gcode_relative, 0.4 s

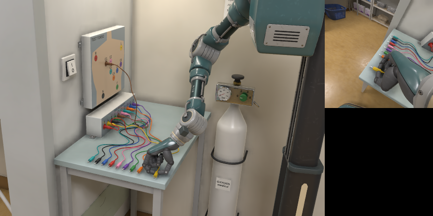R 359 -4 -4, 2 34 -94, 100 -6 0, 0, tips 18 35 105, 19 56 108, 6 45 63, -10 43 56, -22 42 51. Base. Camera 222 1074 656, 11 -93 -36, -99 -13 4

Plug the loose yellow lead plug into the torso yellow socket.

G91 G1 X0.4 Y-0.8 Z6.4 A0.0 B0.1 C-0.2 S0.6
M100 (thumb) 0.2 3.2 -1.8
M100 (index) 1.1 -3.1 -2.5
